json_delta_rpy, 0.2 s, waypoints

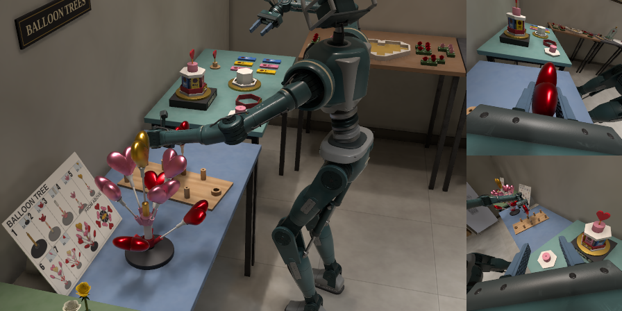R 506 -282 433, 23 87 -43, 97 -26 -1, 57. L 504 355 196, 9 -93 -36, -100 -10 0, 37. Base. Camera -593 1906 1217, 42 -75 -51, -87 -49 1

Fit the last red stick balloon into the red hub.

{"right": {"position": {"x": 0.2, "y": 0.5, "z": 0.0}, "rotation": {"roll": -0.1, "pitch": -0.7, "yaw": 0.0}}, "left": {"position": {"x": 0.0, "y": 0.0, "z": 16.0}, "rotation": {"roll": 0.0, "pitch": -0.1, "yaw": 0.6}, "grip": 0.31}, "base": {"forward": -0.2, "left": 0.0, "turn_left": 0.0}}
